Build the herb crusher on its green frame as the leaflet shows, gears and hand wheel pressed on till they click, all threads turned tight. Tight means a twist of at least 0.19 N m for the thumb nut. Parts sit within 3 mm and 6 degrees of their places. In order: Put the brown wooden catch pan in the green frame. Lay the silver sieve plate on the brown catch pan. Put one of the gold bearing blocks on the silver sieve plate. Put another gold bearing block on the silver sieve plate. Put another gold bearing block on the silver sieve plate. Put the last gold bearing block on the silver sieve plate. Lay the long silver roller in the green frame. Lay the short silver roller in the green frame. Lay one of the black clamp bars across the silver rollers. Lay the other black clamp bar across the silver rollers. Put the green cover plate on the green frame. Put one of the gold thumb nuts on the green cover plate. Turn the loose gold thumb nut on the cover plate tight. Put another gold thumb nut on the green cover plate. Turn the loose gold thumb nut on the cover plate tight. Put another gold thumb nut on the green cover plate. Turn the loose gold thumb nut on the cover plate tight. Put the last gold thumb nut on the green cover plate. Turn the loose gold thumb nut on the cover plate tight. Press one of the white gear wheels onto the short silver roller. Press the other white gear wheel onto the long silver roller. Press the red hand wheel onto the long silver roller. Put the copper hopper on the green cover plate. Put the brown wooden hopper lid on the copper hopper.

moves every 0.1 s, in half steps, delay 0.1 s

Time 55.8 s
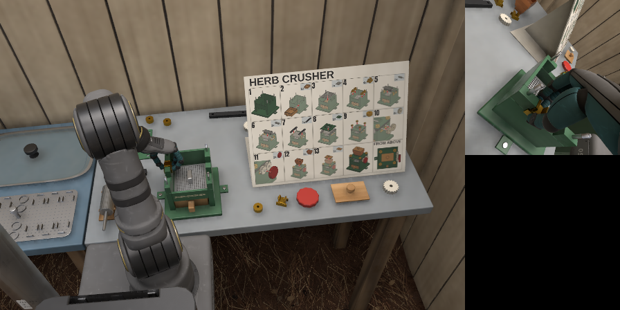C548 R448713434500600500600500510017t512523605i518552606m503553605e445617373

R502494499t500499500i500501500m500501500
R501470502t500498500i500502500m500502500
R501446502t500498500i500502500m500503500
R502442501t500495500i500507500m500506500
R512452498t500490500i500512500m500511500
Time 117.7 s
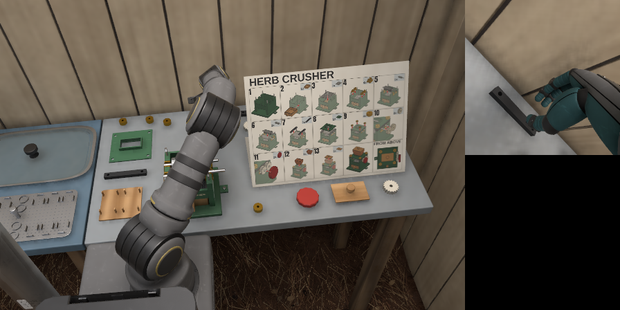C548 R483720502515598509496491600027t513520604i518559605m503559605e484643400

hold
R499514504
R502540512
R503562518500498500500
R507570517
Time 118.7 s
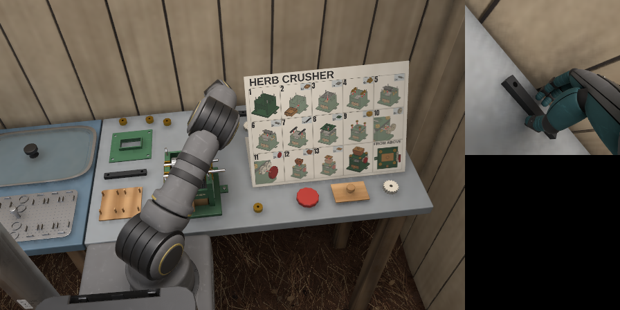C548 R484734505515598509495491600028t513519605i518560605m503559605e483650407

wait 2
Rt500504499i500498500m500498500
R500502500t500506499i500496500m500496500
Rt500506500
Ri500496500m500496500
Rt500503500i500496500m500496500
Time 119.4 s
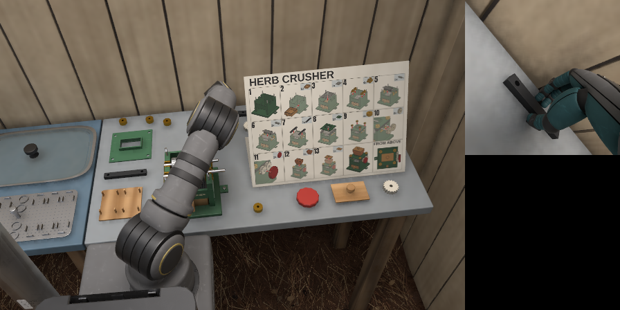C548 R484735505515598509495491600019t513524604i518556605m503555605e483651407

Rt500504500i500496500m500496500
Rt500504500i500496500m500496500
Rt500502500i500496500m500498500
Rt500501500i499500500m501500500
Rt501507498i500497499m500498499
Rt501513495i500493497m500496498
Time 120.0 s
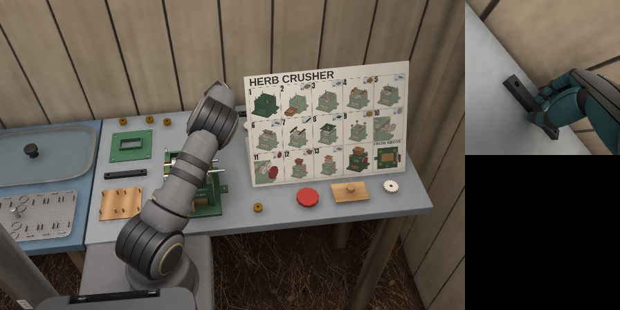C548 R484735504515598509495491600012t513527604i518552605m503552605e483651407

Rt502517494i500490497m500494498
R497484490500506500500
R492456467500518500500t501515495
R487428435500538500500e430398461
R483410401500558500500i499490496e408378438
R482406378500574500500
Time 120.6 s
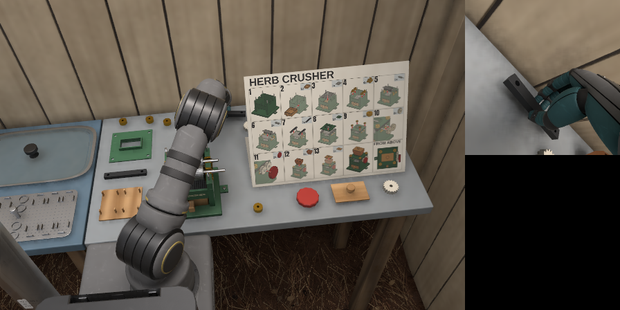C548 R482726496516598507511491599011t513528604i518551605m503552605e474638402

R482406365500582500500
R482410359500586500500
R483414355500588500500
R483418353498588501500
R482422351498590501500
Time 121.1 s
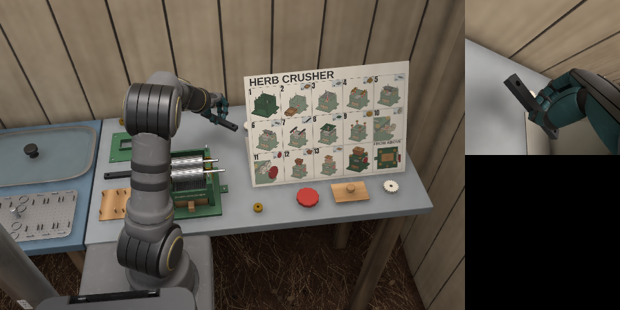C548 R478706465517599497569490572011t513528604i517551605m504552605e458620382

R481428349496592501500
R480436345496594501500
R481456355496588501500
R483486376496574501500
R488506412496554501500
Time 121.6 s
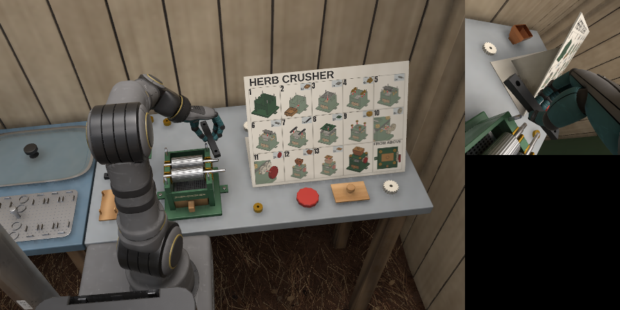C548 R474697436511599489597491521011t513528604i517551605m504552605e451615365

R493510450496532501500
R498506480
hold
hold
hold
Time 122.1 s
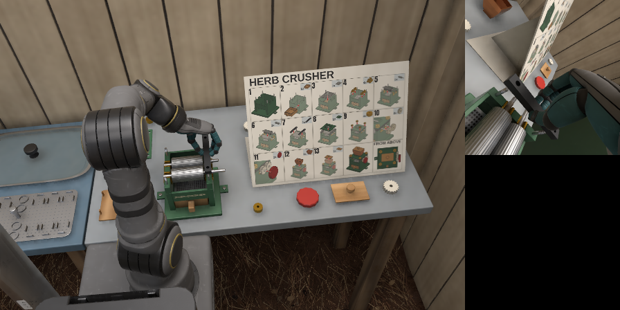C548 R474698432510599487599492511011t513528604i517551605m504552605e451615364

R498506501496500499500
R498510501494500500500
R496514501494500500500
R499516502
R501512502
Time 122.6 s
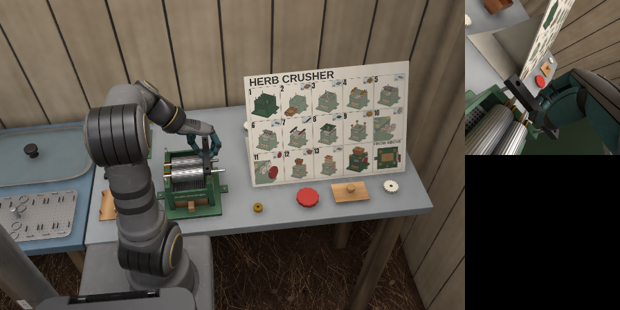C548 R473700431510598484599492511011t513528604i517551605m504552605e452615367

R502508501
R502504501
R502504501
R501512502
R500522500i500491497m500494497
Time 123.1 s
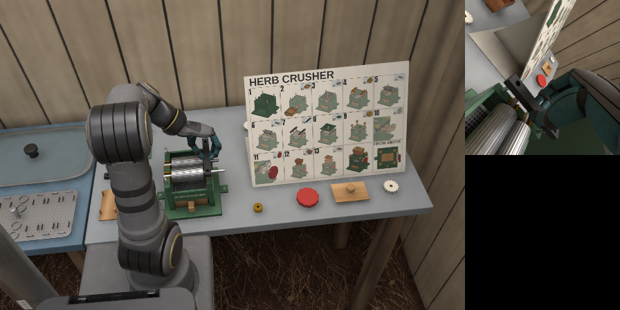C548 R473702432510598483599492511011t513528604i517551605m504552605e452615368

R500528500
R502526499
R502520501
R501514502
hold
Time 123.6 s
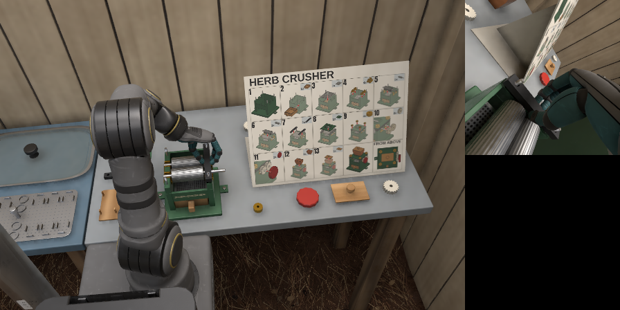C548 R473706432510598483599492511011t513528604i518551605m503551605e453616371

hold
R500500500
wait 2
R500502500t501508498i500495499m500497499
Rt499500500i500499500m500499500
Rt500499500i500501500m500501500
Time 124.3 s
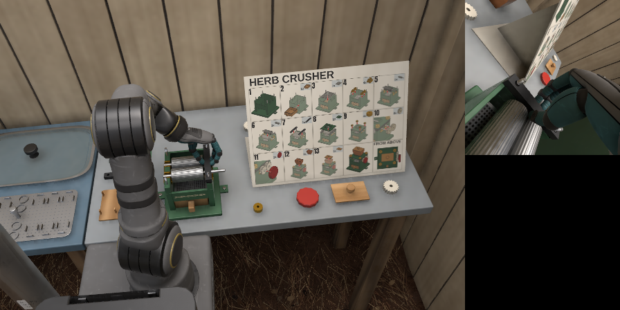C548 R473707432510598483599492511012t513528604i518552605m503552605e453616371

R502498499t500498500i500501500m500502500
R500484500t500497500i500502500m500502500
R496472501500496500500t500496500i500502500m500503500
R477462507500484500500t500490500i500509500m500508500
R450464515499464502500t500487500i500512500m500512500
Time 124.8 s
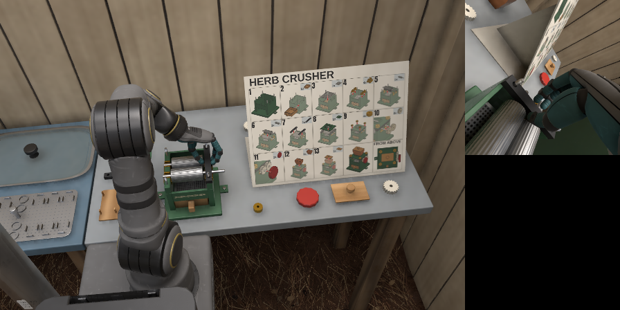C548 R473704431510598484599492512019t513524604i518555605m503555605e452615368

R405468525497432505500
R366474534495404506500
R340484538495386506500i499502500
R331496541495378504500t500499500
R327512542495376504500
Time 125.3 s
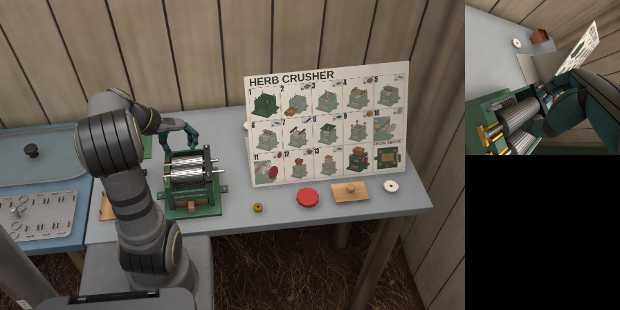C548 R451699437515598488578495563042t513512604i518566605m503566605e448615360

R329530541495378504500
R338556538495384504500
R355582533494396502500
R392602524494420502500
R429606515497448503500e495526600
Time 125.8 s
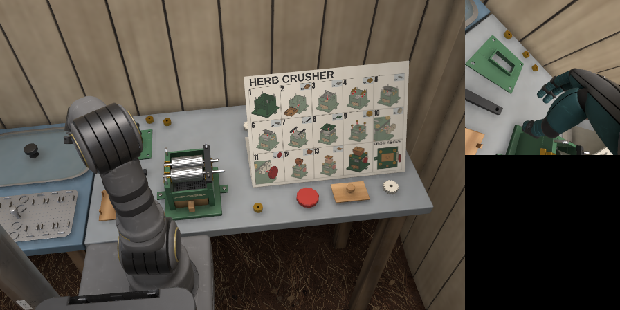C548 R418708446520598499508499600042t513512604i517566606m503567605e447616371

R464578507
R486544502499488504500
hold
hold
hold
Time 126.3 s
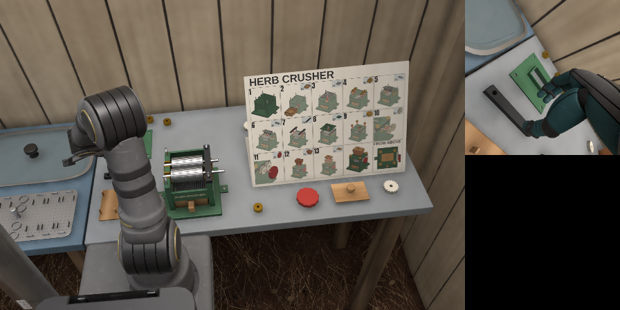C548 R411720447519598501490501600042t513512604i517566606m503567605e447619380

hold
hold
hold
R503500503
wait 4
R502524499500502500500t500505500i500495500m500495500
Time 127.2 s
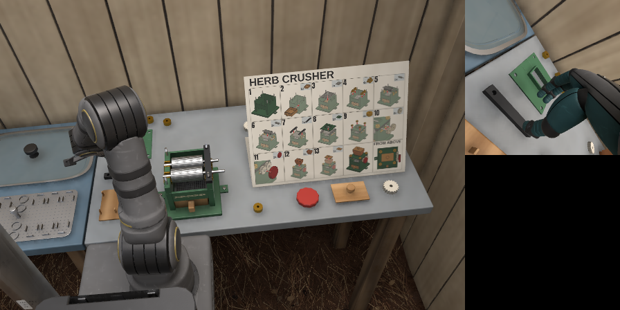C548 R412720447519598501490501600042t513512604i517566606m503567605e447619380

R502548499
R502568499501502498500t500505500i500494500m500495500
R501568502t500504500i500494500m500495500
R500558500t500504500i500494500m500495500
R500544500t500504500i500494500m500495500
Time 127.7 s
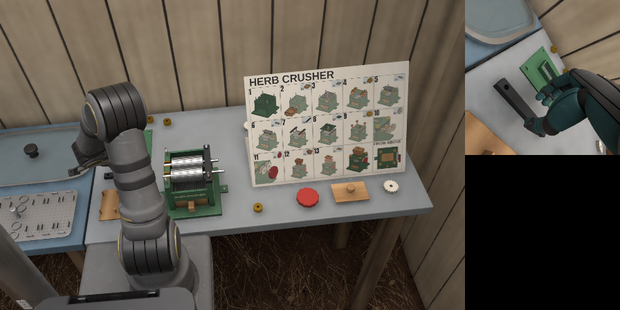C548 R412732447520598502492500600028t513518604i517558606m503559605e445623389

R502526499t500504500i500494500m500495500
Rt500504500i500494500m500495500
Rt500504500i500494500m500495500
Rt500504500i500494500m500495500
Rt500504500i500493500m500495500
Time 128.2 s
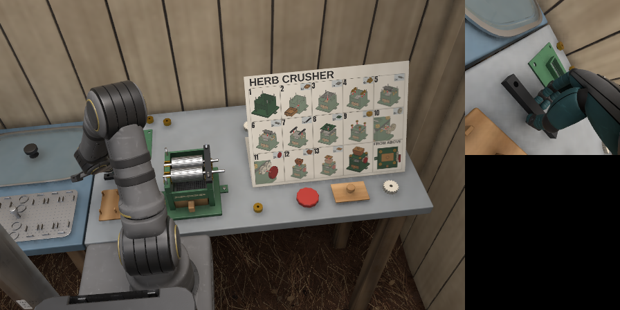C548 R412735447520598502492500600016t513523605i517550606m503552605e444625392

Rt500502500i500497499m500494500
Rt500499500i500498499m500494500
Rt500506499i500494498m500499499
Rt501513496i500491497m501499498
Rt502520494i499488496m501497497
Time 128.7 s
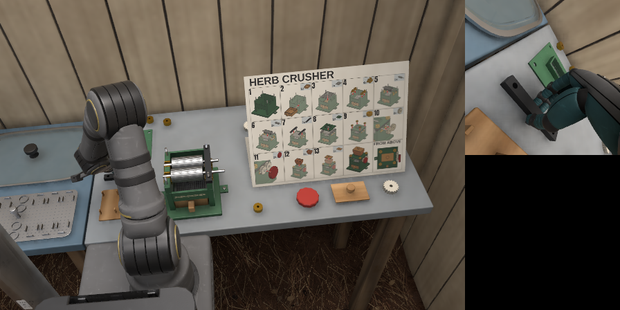C548 R412735447520598502492500600013t513523605i518547606m503549605e444625392

R504480501496488501500
R511446497489468499500i499487495m500495497
R520420492484452496500m500495498
R528416487484450494500
R531426486484454494500
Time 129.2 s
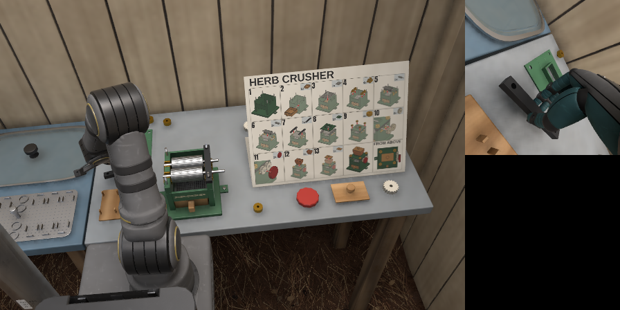C548 R414725446521598499472507596011t513524604i518547606m504549605e448619381

R533434486484458494500
R535438485484458494500
R537440483488458495500
R540444482490460495500
R542448479492460494500
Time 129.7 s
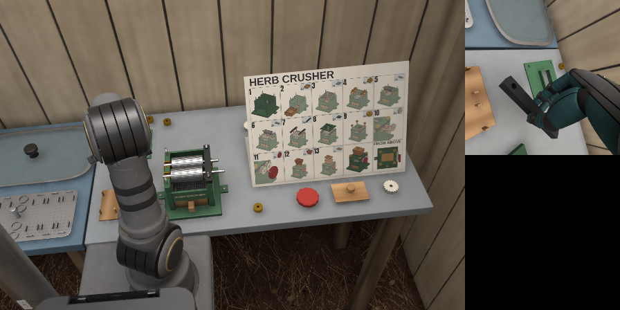C548 R422712442526596497446518582011t513524604i518547606m504549605e450615366

R542448479493460496500
R547446475493456498500
R562438464497442503500
R580430455502426508500
R591434449508408519500
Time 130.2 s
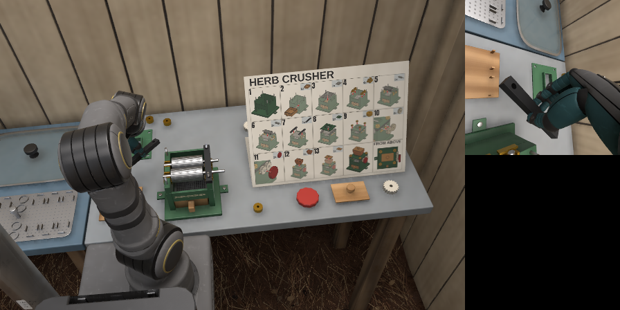C548 R433701436528596503421521558011t513524604i518547606m504549605e445615352

R592450451511396528500
R576480462510398533500
R557510474505408530500
R533522486502434520500
R517518493499462511500
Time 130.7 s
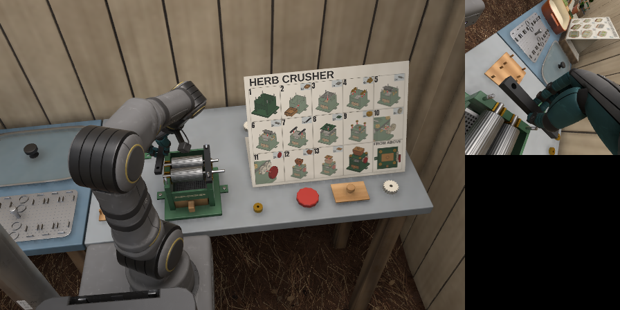C548 R446697429500598520400501498011t513524604i518547606m504549605e452614357

hold
Rt503518494
hold
hold
R502508501494504502500
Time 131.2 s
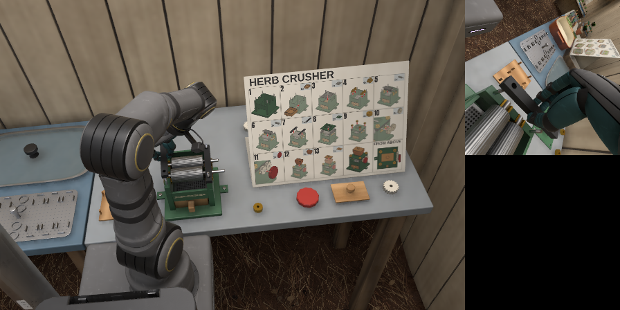C548 R447698428497598519400499491011t513525604i518547606m504549605e453614360

R503514503491508505500
R503518503491508505500
R502518501495506504500
hold
R502508499
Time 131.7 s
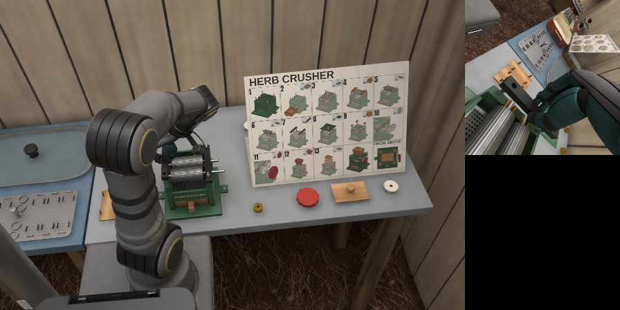C548 R447701428496599515400496495011t513525604i518547606m504549605e454615362

R502504501
R501504504
R501512502
R501522502
R500528500
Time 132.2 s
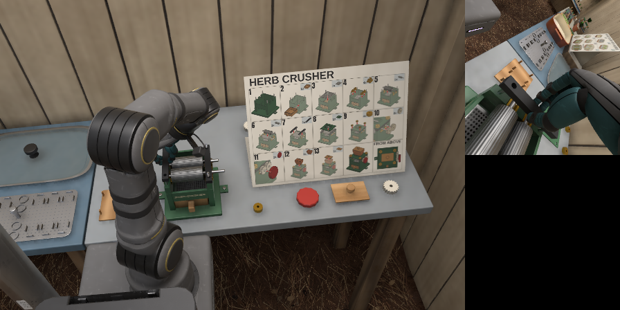C548 R447703429496599515400496495011t513525604i518547606m504549605e455615364

R500526500
R500522500t504517494
R501518502
hold
hold
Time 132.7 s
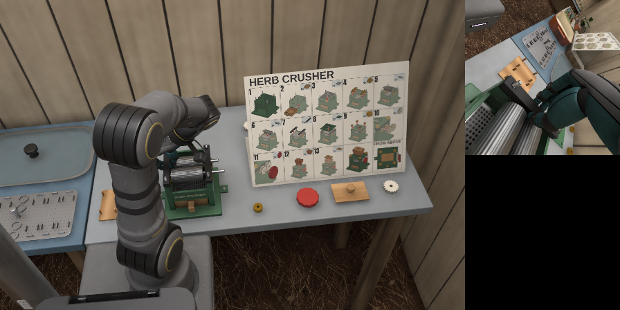C548 R447707429496599515400496495011t514524604i518547606m504549605e456615366

hold
Rt503513496i499490496m500496498
R502502501t501505499i500497499m500499499
Rt500499500i500501500m500501500
R502498501t500499500i500501500m500501500
R500484500t500498500i500502500m500502500
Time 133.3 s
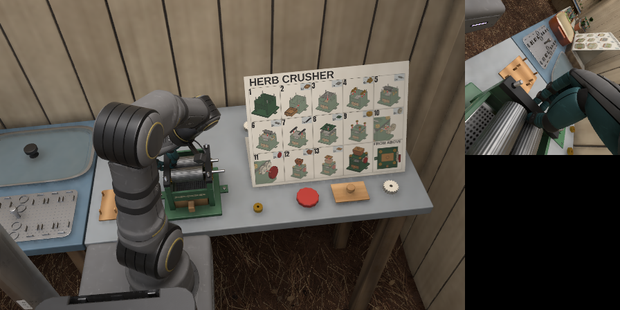C548 R447707429496599515400496495014t513524604i518549606m504550605e456615366

R499470502500502500500t500497500i500502500m500502500
R493454511500508500500t500494500i500507499m500507500
R487448519500516500500i499510499m500508500
R486460517t500497500
R493476511498510501500t500501500i500505500
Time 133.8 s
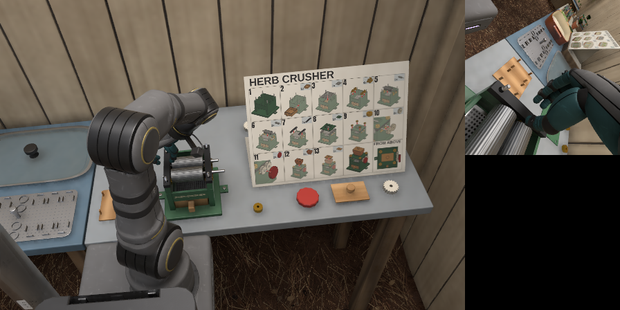C548 R446700430497599515400497501027t513518604i518557605m504557605e453615361

Ri500501500
hold
R501500502500500500500
hold
R482498524498520499500t500494500i500505500m500506500
R452492563494556500500t499489500i500511500m500511500
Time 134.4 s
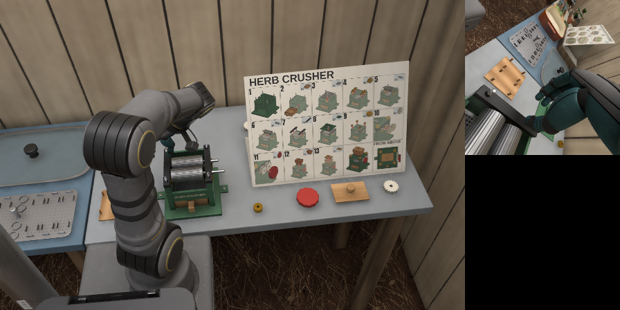C548 R445698431497599515400497504028t513519604i518559605m504559605e453615361

R422494603491592498500t500484500i500516500m500516500
R406508625490614501500t500485500i500515500m500515500
R406524625490614503500
R415534611493604504500
R424538600495594506500m500501500
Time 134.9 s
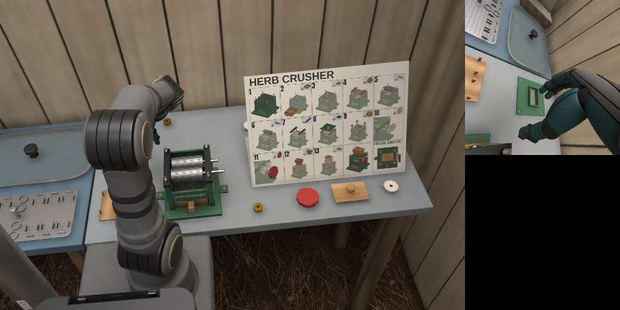C548 R429701453505600504427501568065t513501605i518578606m504579605e452615367

R428542593498586507500
R429552590500580508500
R432560587500576508500
R442570576502566506500
R454576562503556503500
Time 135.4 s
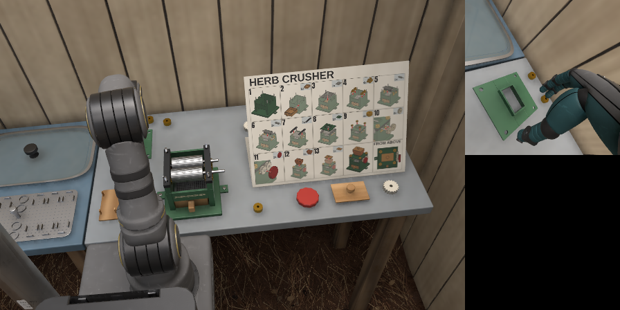C548 R416710469502600499470502596066t513500604i518578606m504578605e442621384

R470560540502536501500
R485536521
hold
R501504502502502499500
hold
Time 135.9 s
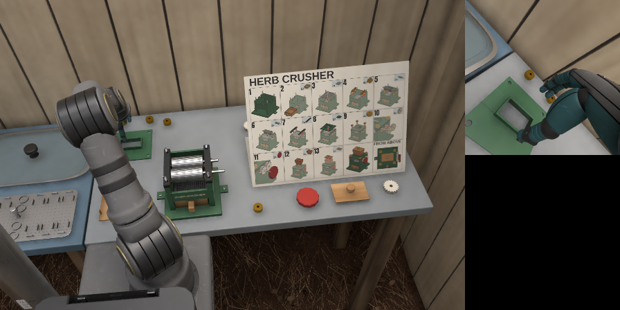C548 R411720476501600499490501600066t513500604i518578606m504578605e431627388

hold
hold
R502524501t500505500i500497500m500496500
R502548499501502502500i500496500m500495500
R502566499t500505500i500496500
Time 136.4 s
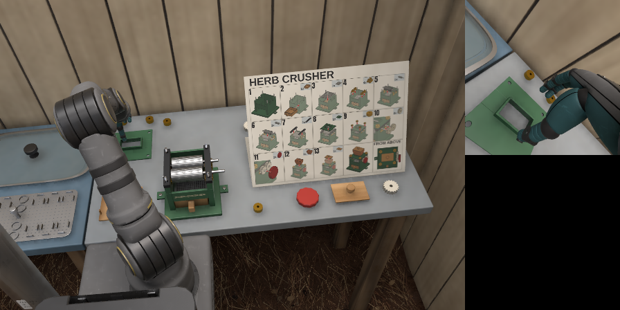C548 R411721476501600500491500600063t513502604i518577606m504577605e430628389

R502568499t500505500i500496500m500495500
R502556499t500505500i500496500m500495500
R504544499t500505500i500496500m500495500
R502526499t500504500i500496500m500495500
Rt500504500i500496500m500495500
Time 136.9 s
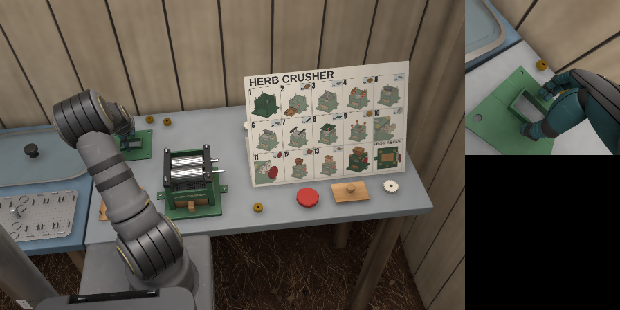C548 R411734476500600500492500600048t513509604i518571606m504569606e426633394

Rt500504500i500495500m500495500
Rt500504500i500495500m500495500
Rt500504500i500495500m500494500
Rt500504500i500495500m500499500
Rt500499500i500494500
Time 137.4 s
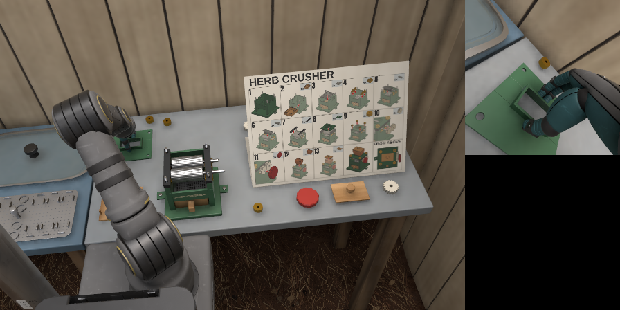C548 R411734476500600500492500600038t513513605i518564606m504564606e426633394

Rt500501500i500499500m500498500
Rt500508499i500495499m500495499
Rt501518497i500491498m500493498
Rt501522495i499487497m500492498
hold
R504480501500510500500t501522495i499486497m500491498
R506442498500530500500
R512402492500558500500t502521495
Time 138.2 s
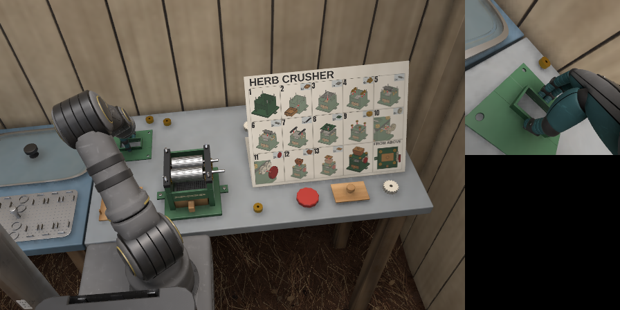C548 R411733476500600500494500600035t513515604i517562605m503562606e425632392

R521370481500586500500e423490396
R536360466500606500500e424500395
R549364454502618501500
R564382441502622499500
R577402431502622499500
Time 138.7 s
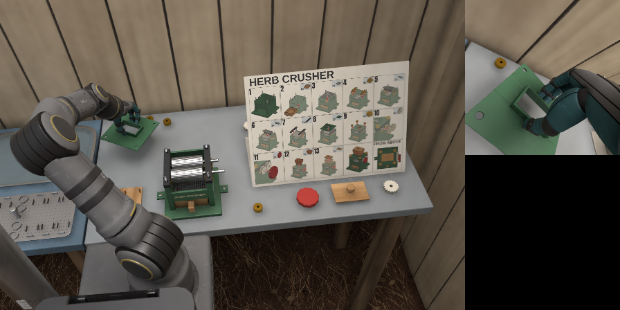C548 R418709470499600499555501584035t513515605i517562605m503562606e412631373

R587422421499622498500
R593440415499622498500
R597456412498622499500
R600470409498622499500
R601480411498624499500
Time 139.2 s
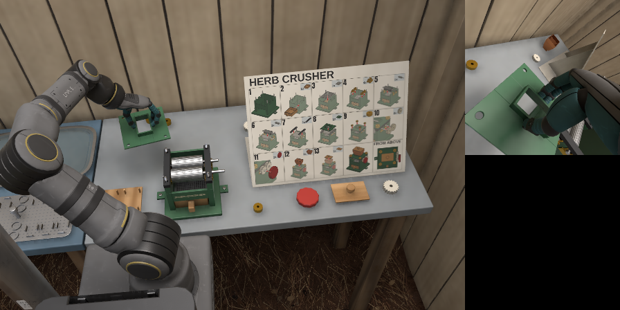C548 R435695454499600500599501514035t514515605i517562605m503562606e408633370

R599490414498624499500
R592498418498624499500
R584506425498622501500t500521495i500487497
R572510434500622500500
R561514446500622500500
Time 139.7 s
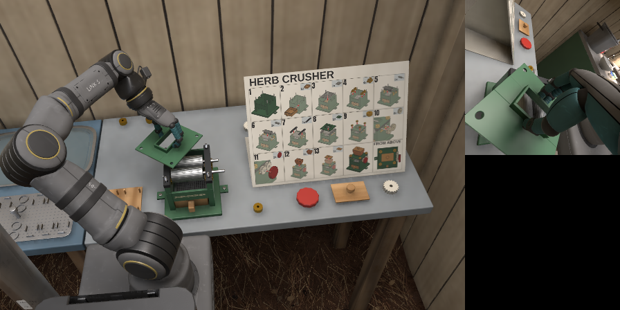C548 R454694437499600501575501434035t513515605i517562605m503562606e409637379

R547514461498614499500
R532512474498600501500
R519508486498574501500
R508504493498544501500
hold
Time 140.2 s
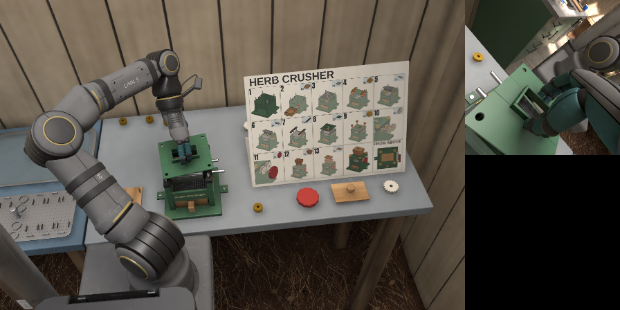C548 R461697430500600501513501401035t513515604i518562605m503562606e413641391

hold
R502500501500500500500
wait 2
R498504501
R498510501
R496514501501498502500
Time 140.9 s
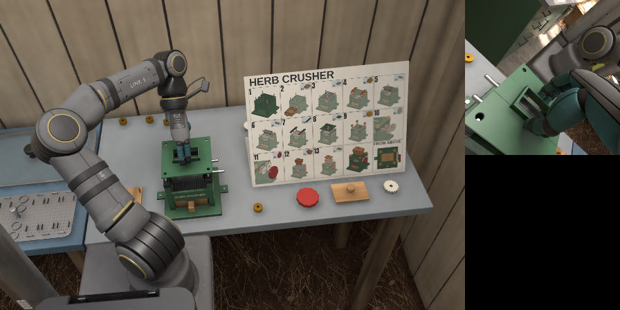C548 R461698430500600500509500400035t513515604i518562605m503562606e413641392

R498514501
R500510500
R504506499
R504504501
R502504501
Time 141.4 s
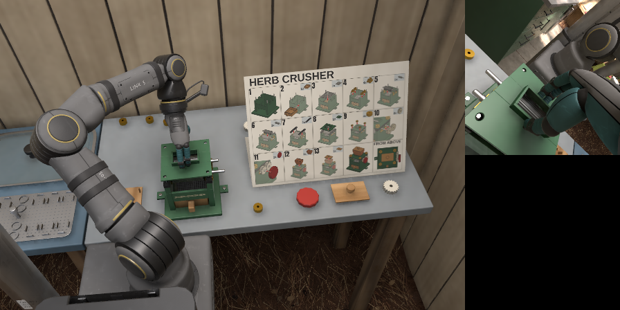C548 R461700430499600501509501400035t513515605i518562605m503562606e412642392

R501510502
R498514501
R499514498
R502510499
hold
